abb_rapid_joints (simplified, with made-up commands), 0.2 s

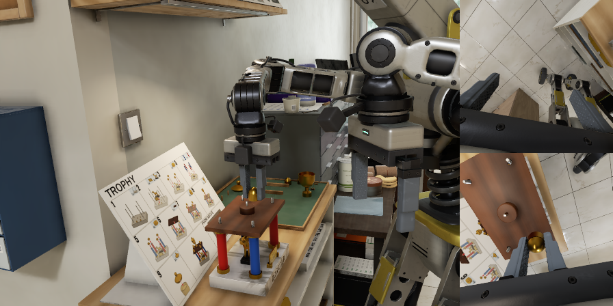R joints 101 11 -98 84 102 -86 -157, 449 9 219, -1 0 -100, -75 66 0, 24. L joints 138 77 -118 117 -72 102 -140, 342 344 305, 0 0 -100, 0 -100 0, 110. Torso joints 437. Base. Camera 629 843 535, -15 -96 -25, -98 17 -6
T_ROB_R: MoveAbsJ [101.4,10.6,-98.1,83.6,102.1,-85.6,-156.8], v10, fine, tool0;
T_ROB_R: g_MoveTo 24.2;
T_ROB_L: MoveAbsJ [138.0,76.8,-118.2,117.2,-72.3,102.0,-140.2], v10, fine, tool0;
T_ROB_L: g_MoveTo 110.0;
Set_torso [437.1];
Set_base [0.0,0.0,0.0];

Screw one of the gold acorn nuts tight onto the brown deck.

T_ROB_R: MoveAbsJ [99.6,6.4,-98.7,78.2,100.7,-84.7,-161.8], v150, fine, tool0;
T_ROB_R: g_MoveTo 15.1;
T_ROB_L: MoveAbsJ [138.0,76.8,-118.1,117.2,-72.2,102.1,-140.2], v10, fine, tool0;
